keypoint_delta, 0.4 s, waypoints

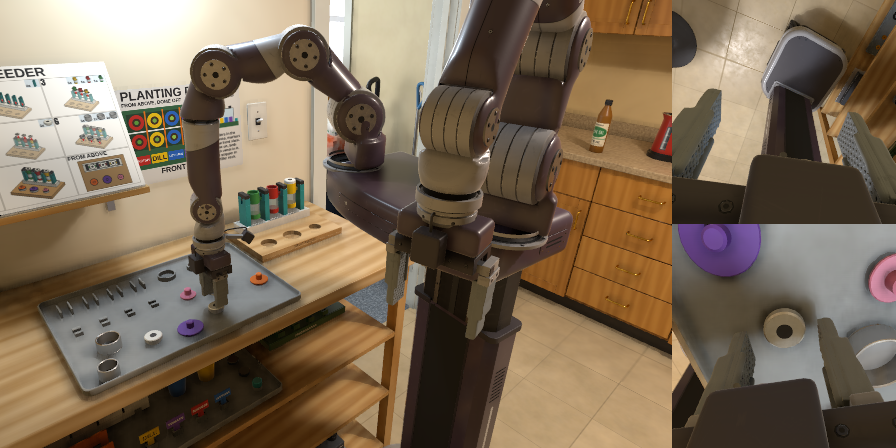R -262 609 899, -1 100 0, -67 -1 74, 52. L 126 324 463, 1 100 0, -79 0 61, 94. Base. Camera 1538, 1 42 91, 100 -3 0

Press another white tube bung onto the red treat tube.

R501520502501500499501501499 L499500500 B500500500
